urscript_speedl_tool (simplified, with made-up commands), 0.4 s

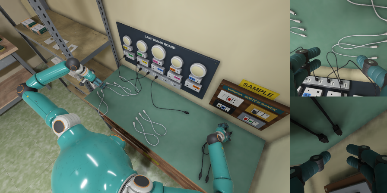R 465 952 342, 65 61 45, -29 -35 89, 26, tips 0 -22 146, 12 21 147, -12 21 147. L -355 761 625, 36 93 11, -66 17 73, 60, tips 0 39 146, 12 -38 146, -12 -38 147. Base. Camera 1024, -6 83 55, 100 7 0

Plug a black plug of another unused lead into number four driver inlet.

right: speedl(in_tool([0.008, 0.004, 0.025, -0.01, 0.01, -0.01]), a=5)
right: rq_move(205)
right: set_thumb([0.000, 0.000, 0.000])
right: set_index([0.000, 0.000, 0.000])
right: set_middle([0.000, -0.003, 0.000])
left: speedl(in_tool([0.000, 0.000, 0.000, 0.00, 0.00, 0.00]), a=5)
left: rq_move(132)
left: set_thumb([0.000, 0.000, 0.000])
left: set_index([0.000, 0.000, 0.000])
left: set_middle([0.000, 0.000, 0.000])
set_base([0.000, 0.000, 0.000])
